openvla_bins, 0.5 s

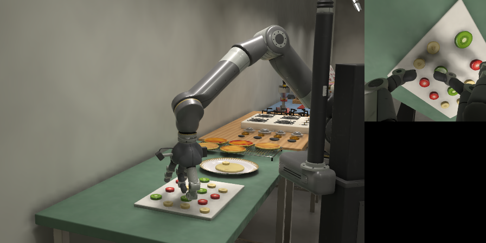R 14 233 1357, -1 98 20, -30 -19 93, 37, tips 0 -31 158, 30 125 157, 0 29 160, -30 125 157. Base. Camera 510, 1 -99 -17

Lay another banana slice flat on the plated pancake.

124 135 117 126 128 128 61 128 128 128 128 128 128 128 128 128 128 128 128 128 128 128
